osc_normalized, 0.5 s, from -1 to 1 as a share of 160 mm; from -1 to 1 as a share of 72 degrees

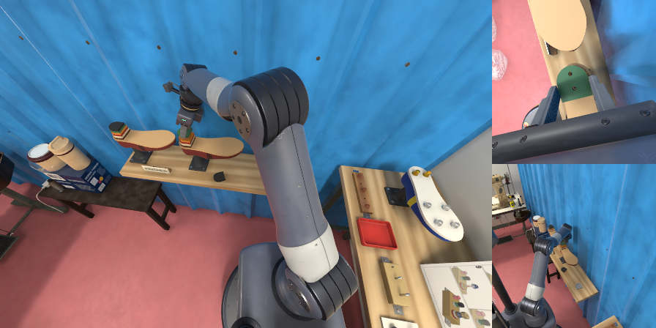R 530 388 1072, 5 37 -93, 99 -13 0, 47. Camera 15 156 1556, 60 1 -80, 2 -100 0

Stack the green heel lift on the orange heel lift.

[0.000, 0.000, -0.101, 0.000, 0.000, 0.000, 0.26]
